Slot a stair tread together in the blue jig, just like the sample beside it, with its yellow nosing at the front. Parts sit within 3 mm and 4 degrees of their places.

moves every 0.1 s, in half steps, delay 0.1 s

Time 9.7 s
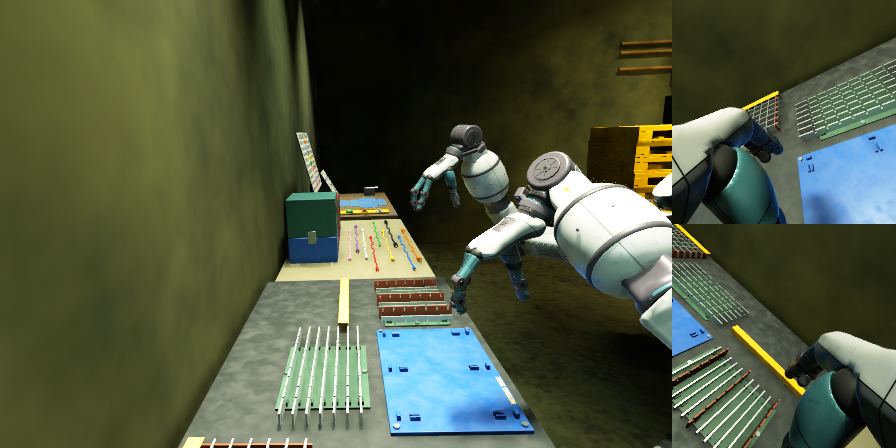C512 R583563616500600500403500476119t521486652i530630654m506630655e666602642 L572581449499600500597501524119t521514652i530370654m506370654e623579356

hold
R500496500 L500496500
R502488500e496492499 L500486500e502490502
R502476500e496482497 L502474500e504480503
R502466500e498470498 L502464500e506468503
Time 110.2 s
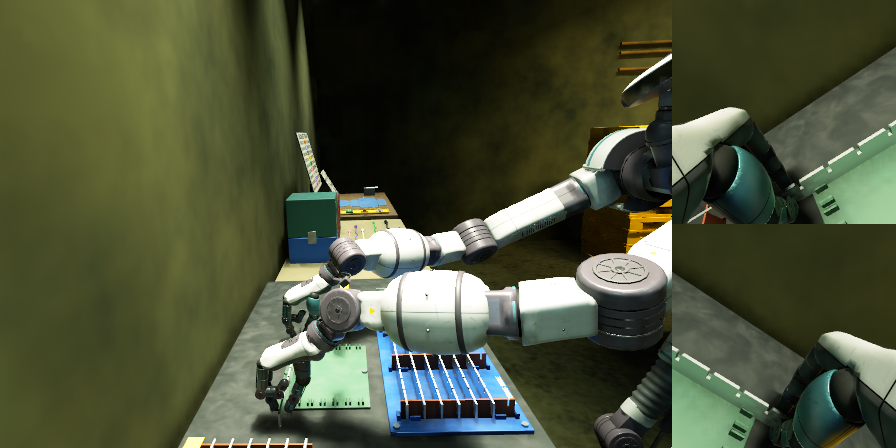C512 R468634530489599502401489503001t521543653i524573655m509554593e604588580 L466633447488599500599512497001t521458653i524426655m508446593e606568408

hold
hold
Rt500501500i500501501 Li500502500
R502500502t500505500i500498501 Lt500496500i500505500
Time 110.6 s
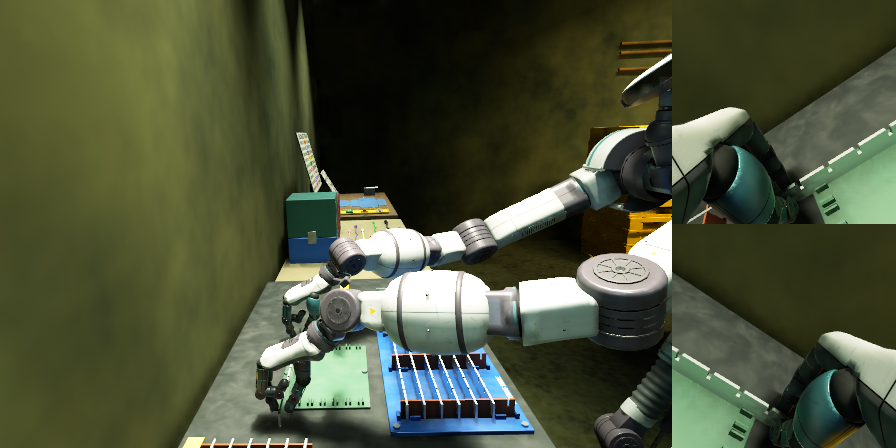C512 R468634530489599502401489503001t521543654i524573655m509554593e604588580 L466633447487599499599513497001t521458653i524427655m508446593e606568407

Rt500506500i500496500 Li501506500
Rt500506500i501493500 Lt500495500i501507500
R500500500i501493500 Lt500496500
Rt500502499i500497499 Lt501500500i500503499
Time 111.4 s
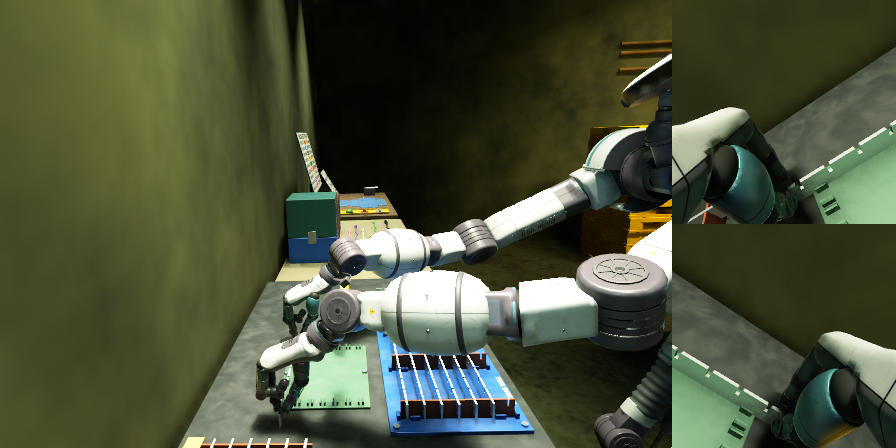C512 R468635530489599502401489503000t522550653i525567655m509553590e604588581 L466633447488599499599512497000t522452653i526434655m508446589e606568407

R500474500i507464481m500500496 L502474502m500500496
R504446499t505536483m500500496 L504448501m500500496
R512428498t505535483m500500496 L512432500m500500496e506468473
R543430498500498500500 L543432498e524470445
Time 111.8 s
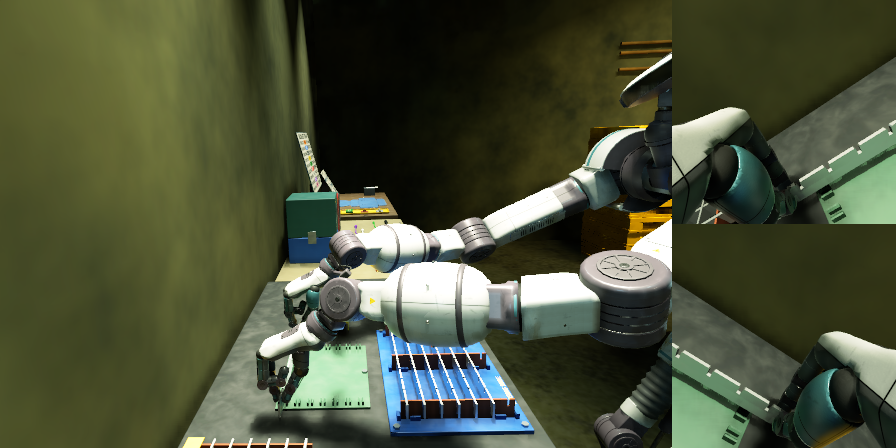C512 R469625530488599502401488503000t521551653i525568655m509554585e603586583 L467623447487599499599513497000t521451652i525434655m508446585e607564404

R577448497m500500496e523524562 L577448497502502498500m500500496e544482422
R600472497e536540570 L600472497e557494414
R606488496i508463480m500500497e541544563 L606488496m500500497e563498418
R608500496m500501498e544544557 L608502496m500499498e564500425
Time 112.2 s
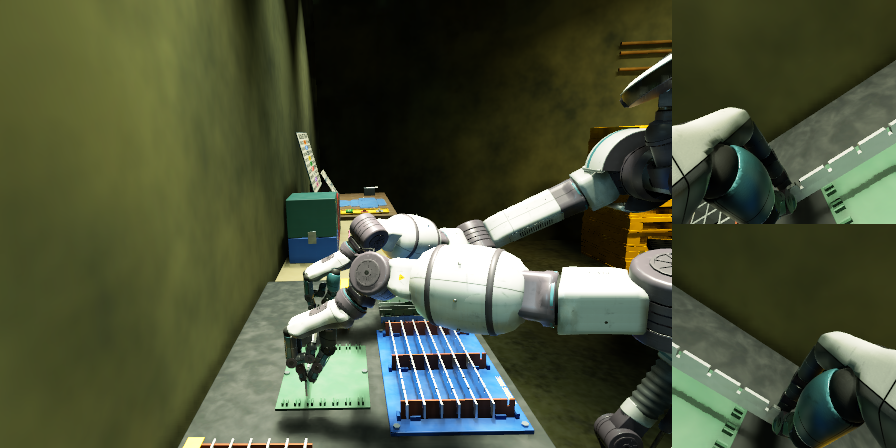C512 R488618529487599502401487503000t521551652i525568655m509554581e610594597 L486616447487599500599513497000t521451652i525434655m508446581e618562386

R607502498e543540551 L607502498e563498431
R607502498m500502498e544538547 L607502498m500498498e564498437
R608500496e542534543 L608500496e563496441
R610498496e540530540 L610502496e563492445
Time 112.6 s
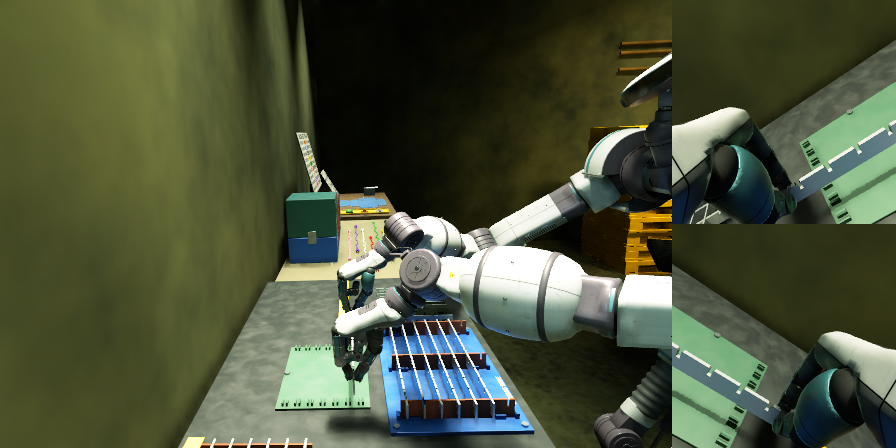C512 R511618529487599501401487503000t521551652i525568655m509556579e620603608 L509616446487599500599513497000t521451652i525434655m508444578e633561372

R610500496e539528536 L610502496e562490449
R608502496e539526534 L608500496e564488453
R608502496e538524530 L608500496e563488455
R608500496e538522528 L607500498e563486459
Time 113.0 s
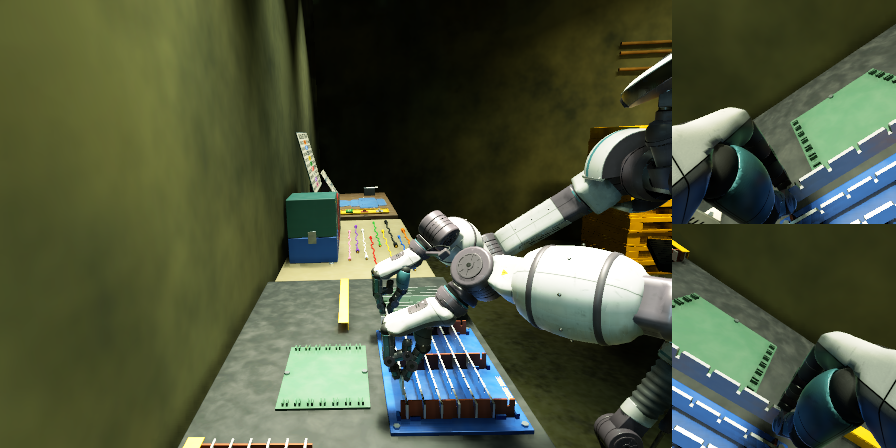C512 R534618528487599501401487503000t521551652i525568655m509556579e629609615 L533616446487599500599513497000t521451652i525434655m508444578e647559361

R610500496e537522526 L608502496e562484461
R610500496e537520524 L608500496e564482463
R608502496e536520519 L608502496498500498500e564480465
R608500496e534520517 L607500498e563478469
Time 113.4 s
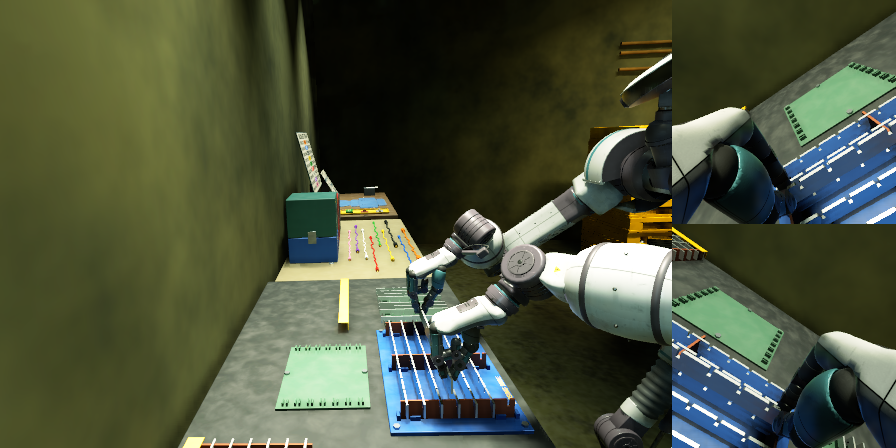C512 R558618527487599501401487503000t521551652i525568655m509556579e638614621 L556616445486599500599514497000t521451652i525434655m508444578e661555353

R608502496e532520513 L607504498e565478471
R600504497e531520511 L600506497500502498500e562478475
R585510497e529518508 L585510497e554480480
R553520498e523514506 L553520498
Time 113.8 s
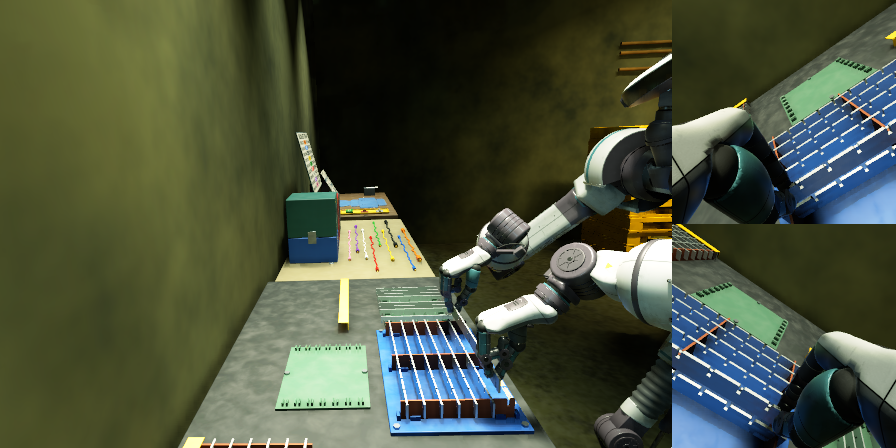C512 R579619526488599501401487503000t521551652i525568655m509556579e645618624 L577618445486599500599514497000t521451652i525434655m508444578e674551348

R520522499e516508504 L520522499
R502516500e506504501 L502516500
R500506500e502502500
L500500500
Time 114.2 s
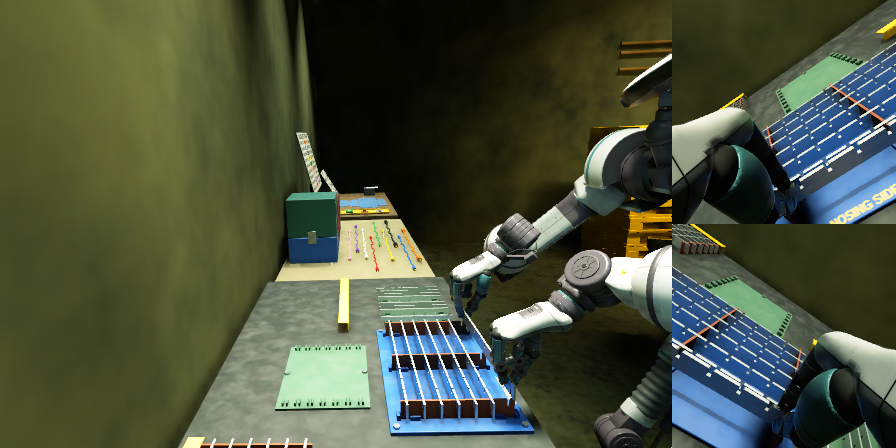C512 R581622526489599502401488503000t521551652i525568655m509556579e647620624 L579621445487599500599513497000t521451652i525434655m508444578e676551347

hold
hold
hold
R498502500 L498502500500502500500
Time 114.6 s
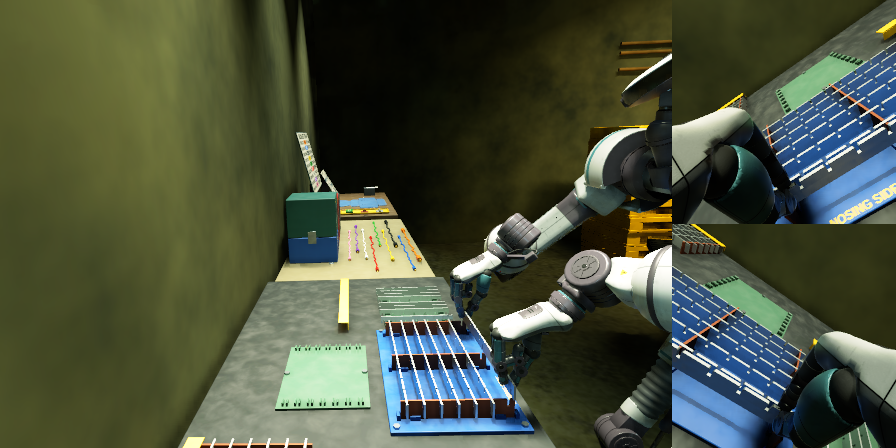C512 R582622526489599502401489503000t521551652i525568655m509556579e647619624 L580621445487599500599513497000t521451652i525434655m508444578e676551347

R498504500500500502500 L494504501500502502500
R498504500499500504500 L494504501501502504500
R498506500499500504500 L496506499
R500508498 L500510500
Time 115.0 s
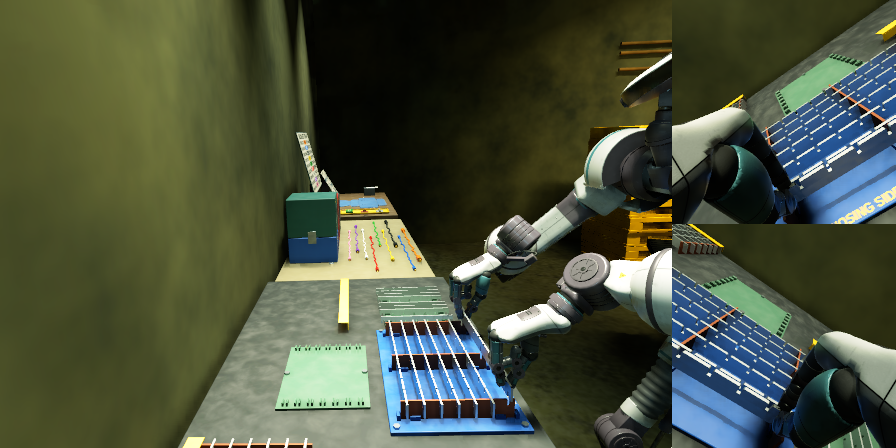C512 R581623526487599501401487503000t521551652i525568655m509556579e648620625 L578622445486599500599514496000t521451652i525434655m508444578e676552348

R502512500 L500512500
R500512500 L500510500
R500510500 L500510502
R502510500 L500510500
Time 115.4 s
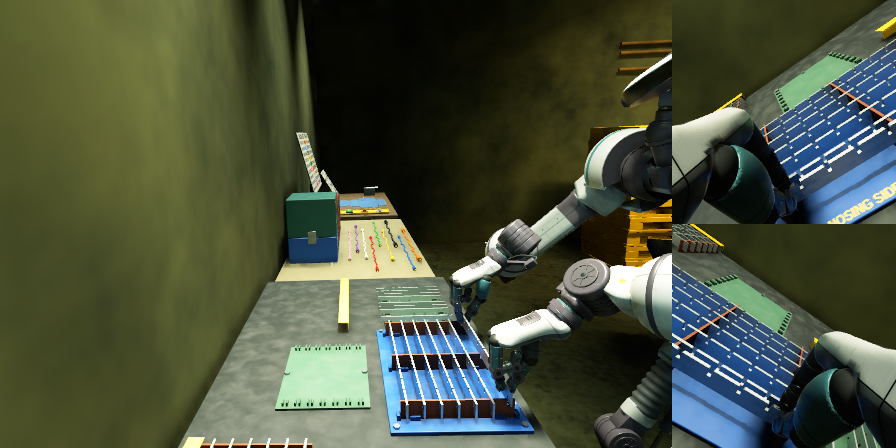C512 R581626526487599502401486503000t521551652i525568655m509556579e650621625 L578625445486599500599514496000t521451652i525434655m508444578e676553348

R502510500 L502510500
R500510500 L502510500
R500510500 L500510500
R500510500 L500510500
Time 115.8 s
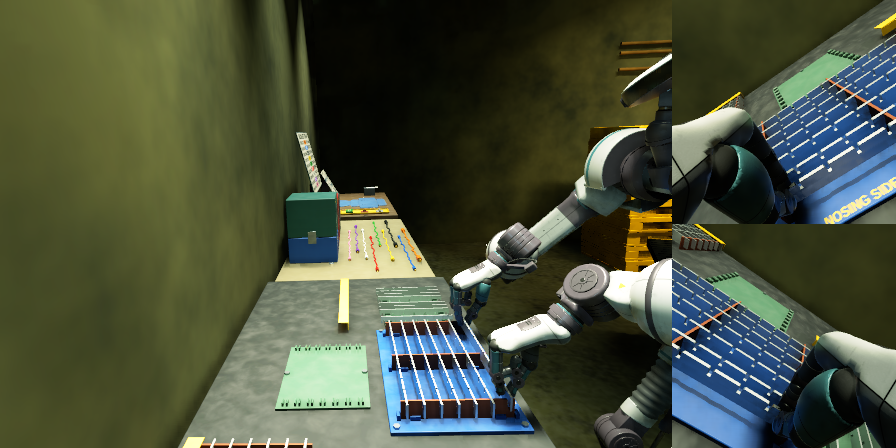C512 R581629526487599502401486503000t521551652i525568655m509556579e651622626 L579627445486599500599514496000t521451652i525434655m508444578e675554348

R500510500 L500510500
R500510500 L500510500
R500510500e499498504 L500510500
R500508500e499498504 L500508500
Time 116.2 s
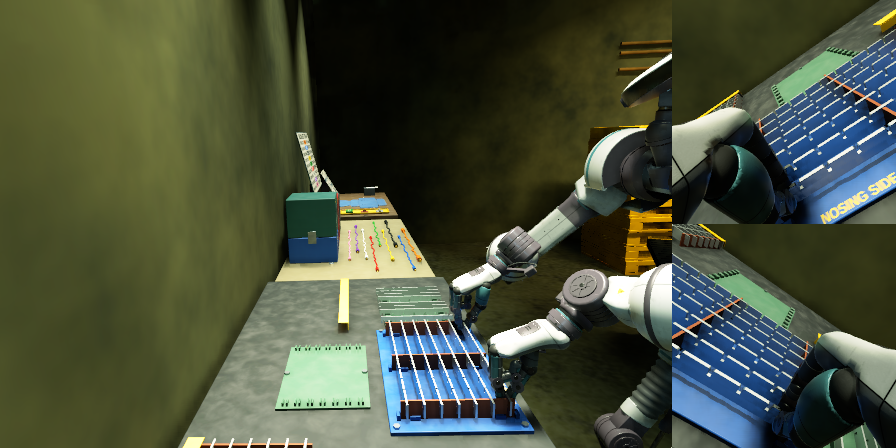C512 R581631526486599502401486503000t521551652i525568655m509556579e652622626 L578630445486599500599514496000t521451652i525434655m508444578e675555348

R500506500 L500506500
hold
Rt506534484i508462480
L500504500
Rt505528488i506469485 Lt504472488i506530485
Rt502511496i502488495 Lt501489497i502512496
R500498498t500499500i500501500 L500502500t500501500i500499500
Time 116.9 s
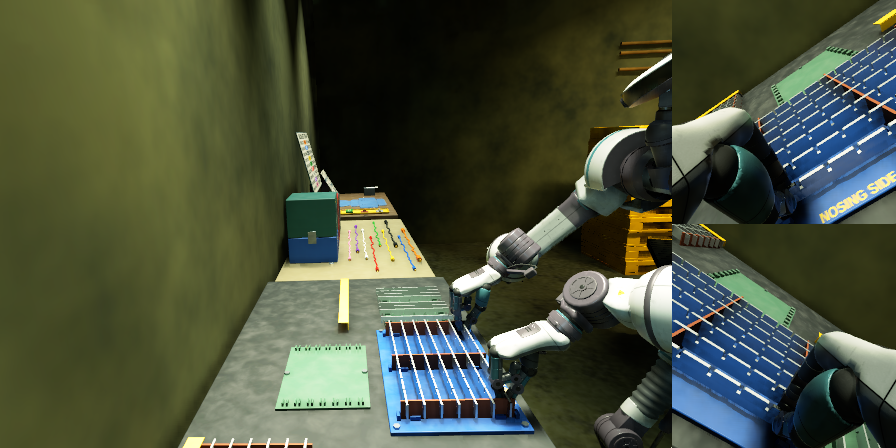C512 R581631526486599501401486503000t521551653i525569655m509556579e652622626 L578630445485599500599515496000t521452652i525434655m508444578e675555348

L500500500
R500496500t500499500 L500498500
R500494500i500500499 L500496500t500500499i500500499
R500492500t501498500i500502500 L500494500t501502499i500498499
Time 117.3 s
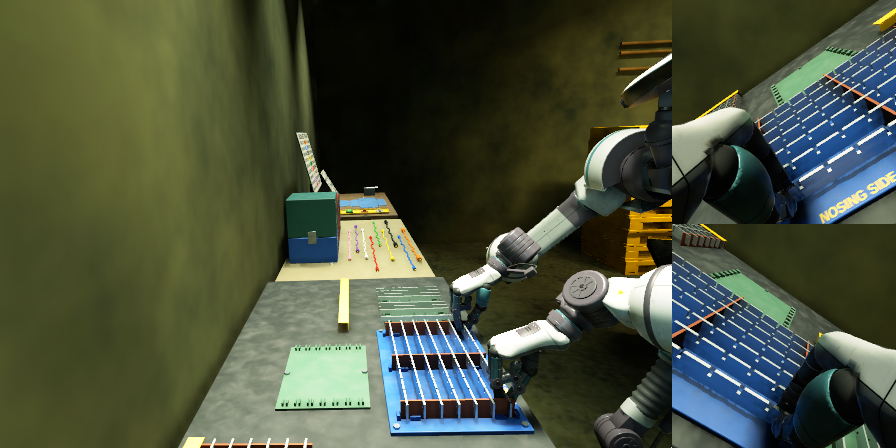C512 R581631526486599502401486503000t521548653i524571655m509556579e652622626 L579630445486599500599514496000t521454652i525432655m508444578e675555348

R500480500t500495500i499504500m500500502 L500480500t500504499i499496499
R498466502t500494500i499504500m500496505 L500466502
R491450507502492500500i500502499m500500507 L497450520498508500500t500502501m500500502
R484444512502482498500t500498500i500500499m500497506e474462524 L495444546498520500500t500500501i500498501m500504505
